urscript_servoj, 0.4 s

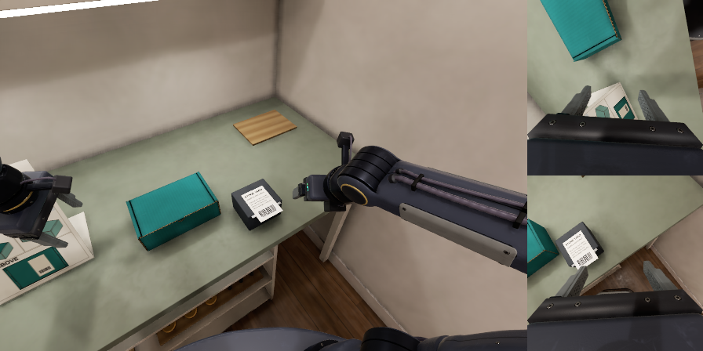R joints -50 -7 -25 124 -42 44 48, 401 -157 1066, 54 8 -84, -1 -100 -10, 95. L joints -9 -7 -27 104 -20 66 -105, 361 396 1068, 21 0 -98, -98 0 -21, 80. Torso joints 490. Base. Head -4 46. Camera 51 -5 1505, 69 -5 -72, -7 -100 0
servoj([-0.8800, -0.1154, -0.4283, 2.1591, -0.7282, 0.7763, 0.8312]) # right
rq_move(35) # right
servoj([-0.1560, -0.1295, -0.4678, 1.8104, -0.3425, 1.1461, -1.8358]) # left
rq_move(69) # left
set_torso([0.490])
set_base([0.000, 0.000, 0.0000])
set_head([-0.0682, 0.8033])

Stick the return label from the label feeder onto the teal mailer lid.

servoj([-0.8806, -0.0851, -0.6992, 2.1686, -0.0185, 0.6101, 0.2926]) # right
rq_move(97) # right
set_base([0.000, 0.000, 0.0001])
